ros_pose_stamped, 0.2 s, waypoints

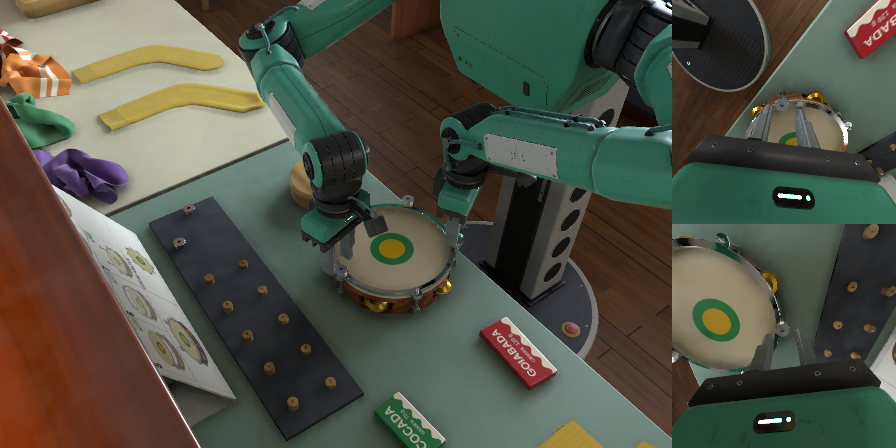R 566 95 91, 0 1 -100, 97 24 0, 33. L 370 162 95, -1 -1 -100, 87 49 -1, 33. Base. Camera 967 676 877, -40 -58 -71, -82 58 -1
right_pose: {position: {x: 0.5660, y: 0.0954, z: 0.0911}, orientation: {x: -0.618, y: -0.786, z: -0.004, w: 0.003}}
right_gripper: {position: 0.0332}
left_pose: {position: {x: 0.3697, y: 0.1625, z: 0.0950}, orientation: {x: 0.504, y: 0.864, z: -0.006, w: 0.000}}
left_gripper: {position: 0.0332}
base: {forward: 0.0000, left: 0.0000, turn_left: 0.000}

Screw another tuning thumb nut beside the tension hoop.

right_pose: {position: {x: 0.5942, y: 0.0141, z: 0.1011}, orientation: {x: -0.679, y: -0.734, z: -0.003, w: 0.005}}
left_pose: {position: {x: 0.4546, y: 0.1267, z: 0.1050}, orientation: {x: 0.114, y: 0.993, z: -0.004, w: -0.003}}
